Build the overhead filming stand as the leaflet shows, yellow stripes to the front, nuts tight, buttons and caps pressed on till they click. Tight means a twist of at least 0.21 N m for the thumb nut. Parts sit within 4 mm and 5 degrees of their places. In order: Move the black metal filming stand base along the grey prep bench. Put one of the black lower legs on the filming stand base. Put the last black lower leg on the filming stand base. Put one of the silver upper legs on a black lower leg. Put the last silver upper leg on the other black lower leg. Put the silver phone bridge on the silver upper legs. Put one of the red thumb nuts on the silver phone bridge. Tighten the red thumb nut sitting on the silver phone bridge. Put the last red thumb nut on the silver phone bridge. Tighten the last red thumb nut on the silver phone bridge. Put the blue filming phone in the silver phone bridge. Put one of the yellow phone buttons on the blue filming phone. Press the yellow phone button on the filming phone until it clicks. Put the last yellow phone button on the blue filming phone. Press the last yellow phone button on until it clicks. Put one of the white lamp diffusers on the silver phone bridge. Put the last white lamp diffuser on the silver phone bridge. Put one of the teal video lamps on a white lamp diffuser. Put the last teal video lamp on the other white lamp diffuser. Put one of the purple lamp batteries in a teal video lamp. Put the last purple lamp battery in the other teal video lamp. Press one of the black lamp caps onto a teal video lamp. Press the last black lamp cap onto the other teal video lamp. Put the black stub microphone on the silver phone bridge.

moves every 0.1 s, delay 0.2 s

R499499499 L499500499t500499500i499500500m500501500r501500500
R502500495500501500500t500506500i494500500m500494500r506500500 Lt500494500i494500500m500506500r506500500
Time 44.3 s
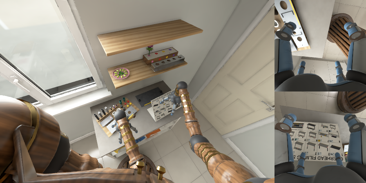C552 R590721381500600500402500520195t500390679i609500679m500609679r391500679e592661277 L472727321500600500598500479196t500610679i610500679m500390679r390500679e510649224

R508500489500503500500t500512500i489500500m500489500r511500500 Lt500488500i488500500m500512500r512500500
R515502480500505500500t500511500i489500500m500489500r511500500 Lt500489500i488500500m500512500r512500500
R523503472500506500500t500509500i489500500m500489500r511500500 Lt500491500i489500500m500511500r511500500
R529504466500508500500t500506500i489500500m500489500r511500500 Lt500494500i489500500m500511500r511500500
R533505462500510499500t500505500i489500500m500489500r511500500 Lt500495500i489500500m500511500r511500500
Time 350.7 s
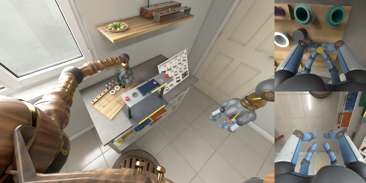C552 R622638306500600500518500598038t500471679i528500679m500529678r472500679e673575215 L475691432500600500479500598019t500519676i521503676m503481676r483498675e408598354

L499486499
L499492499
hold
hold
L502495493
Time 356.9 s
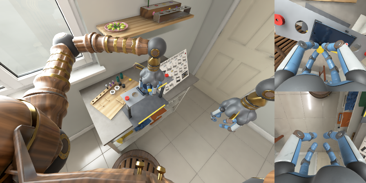C552 R621638306500600500518500598038t500471679i528500679m500529678r472500679e673575216 L521624349500600500479500598019t500519677i519500676m500481676r481501677e418559364

L498499499
hold
Lt500477485i464499474
hold
hold
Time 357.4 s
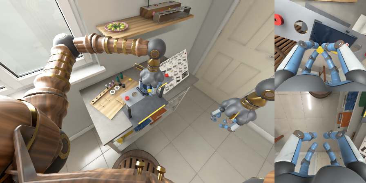C552 R621638306500600500518500598038t500471679i528500679m500529678r472500679e673575216 L521625349500600500479500598019t500519676i520501676m501481676r481500676e418560364

hold
Lt500484490i473499483m499526483r526501483
Lt500495497i492500496m500508496r508500496
Lt500501500i501500500m500499500r499500500
Lt500501500m500499500
Lt500501500i501500500m500499500r499500500
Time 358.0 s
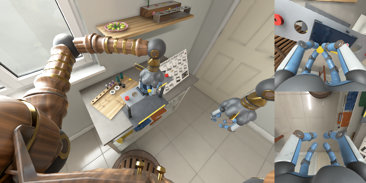C552 R621638306500600500518500598038t500471679i528500679m500529678r472500679e673575216 L521625349500600500479500598020t500520676i520501677m501480677r481500677e418560364

Lt500502499i501500499m500499499r499500499
hold
hold
L499498499t500499500
L499494499
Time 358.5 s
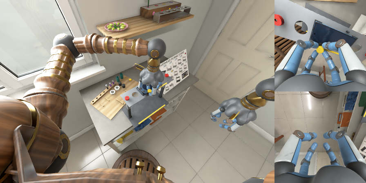C552 R621638306500600500518500598038t500471679i528500679m500529678r472500679e673575216 L521625349500600500479500598026t500523676i523501676m501477677r478500677e418560364

L499491499
L499490499
L499490499
hold
L498498499
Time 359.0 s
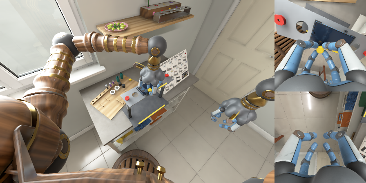C552 R621638306500600500518500598038t500471679i528500679m500529678r472500679e673575216 L521621349500600500479500598026t500522676i523501676m501477676r478500676e418558364

L498499499t500504502i505499502m499496502r496500502
Lt500501503i500499503m499500503r500500503
Lt500500502
Lt500497501i497500501m500504501r504500501
Lt500495500i495500500m500506500r506500500
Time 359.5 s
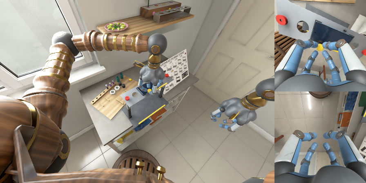C552 R621638306500600500518500598038t500471679i528500679m500529678r472500679e673575216 L521620349500600500479500598030t500524678i526500678m500475678r476500678e418557363

Lt500495500i494500499m500506499r506500499
Lt500495500i494500500m500506499r506500499
Lt500495500i495500500m500506500r506500500
Lt500495500i495500500m500505500r505500500
Lt500495500i494500500m500505500r505500500
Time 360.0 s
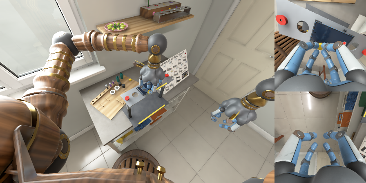C552 R621638306500600500518500598038t500471679i528500679m500529678r472500679e673575216 L521620349500600500479500598017t500518679i519500679m500482679r483500679e418557364

Lt500495500i494500500m500506500r506500500
Lt500495500i494500500m500506500r506500500
Lt500494499i493500499m500507499r507500499
Lt500496498i495500497m500506497r506500497
Lt500494497i491500495m500509495r510500495
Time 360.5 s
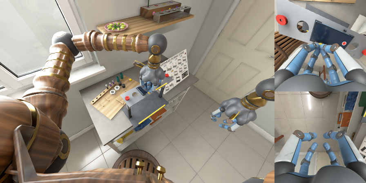C552 R621638306500600500518500598038t500471679i528500679m500529678r472500679e673575216 L521620349500600500479500598004t500512680i512500681m500488681r488500681e418557364

Lt500494497m500509495
hold
Lt500494497
L499501499
L499503499
L498504499m500508496r509499495
L498504499t500495497i492500496m501508496
L498506500r508499496
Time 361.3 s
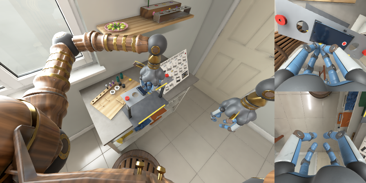C552 R621638306500600500518500598038t500471679i528500679m500529678r472500679e673575216 L521621349500600500479500598003t500511680i512500680m500489680r489500681e418558364

L498507500
L498500500r507499496
Li492501496
Lt500496497m501508496
Lm501507496
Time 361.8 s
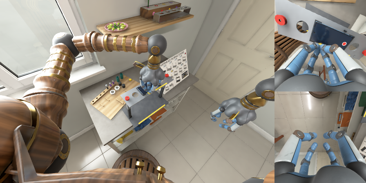C552 R621638306500600500518500598038t500471679i528500679m500529678r472500679e673575216 L521621350500600500479500598003t500511680i512500680m501489681r489499681e418558364

hold
Li493501496
L498499499r507499496
L497494500
L497489501
